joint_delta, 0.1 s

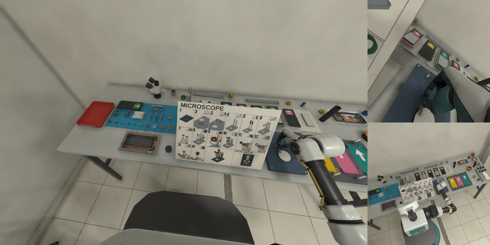R joints 1 45 102 37 -59 15, 470 -440 51, 3 3 -100, 100 -7 3, 3, tips 15 33 124, 16 57 126, 7 45 63, -10 43 56, -22 42 51. Torso joints 325. Base. Camera 92 3 658, 61 7 -79, 10 -99 -1

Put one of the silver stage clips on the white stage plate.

R501494495497502495497t501508498i501492498m500500500r500500500l500500500 B500500500
